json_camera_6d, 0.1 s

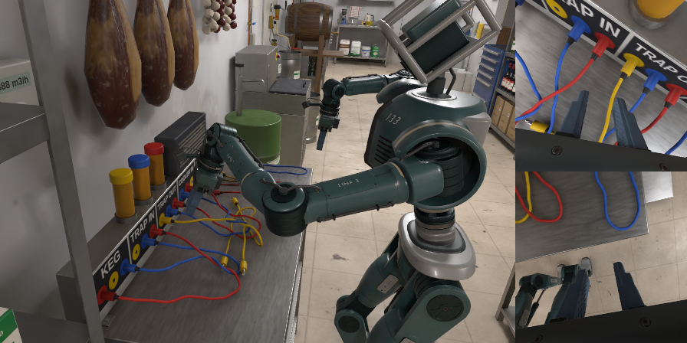R 227 -97 1448, -17 89 43, 18 -40 90, 32. L -176 92 1046, -43 85 31, -17 -42 89, 32. Base. Camera 647, 3 -91 -42
{"right": {"position": [0.227, -0.097, 1.448], "rotation": [-0.969, -0.227, 0.097, 0.183, -0.396, 0.900], "gripper": 0.032}, "left": {"position": [-0.176, 0.092, 1.046], "rotation": [-0.889, -0.329, -0.318, -0.166, -0.416, 0.894], "gripper": 0.032}, "base": [0.000, 0.000, 0.000]}

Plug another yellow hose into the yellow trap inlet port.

{"right": {"position": [0.228, -0.097, 1.448], "rotation": [-0.969, -0.227, 0.097, 0.183, -0.396, 0.900], "gripper": 0.032}, "left": {"position": [-0.164, 0.097, 1.039], "rotation": [-0.854, -0.270, -0.444, -0.318, -0.404, 0.858], "gripper": 0.032}, "base": [0.000, 0.000, 0.000]}
